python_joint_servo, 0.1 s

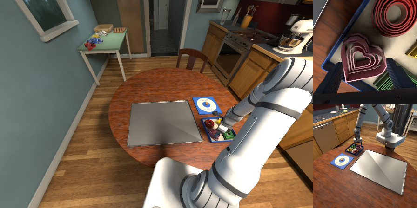R joints 18 36 122 0 22 98, 479 -135 805, 0 0 -100, 90 -43 0, 71. Torso joints 488. Base. Camera -2 176 1517, 62 22 -75, 33 -94 0
arm.servo_j([0.310, 0.636, 2.125, -0.006, 0.382, 1.707])
arm.gripper.move(0.071)
torso.move(0.488)
base.move(0.000, 0.000, 0.000)

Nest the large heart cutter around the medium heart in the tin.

arm.servo_j([0.310, 0.670, 2.122, -0.006, 0.351, 1.707])
arm.gripper.move(0.068)
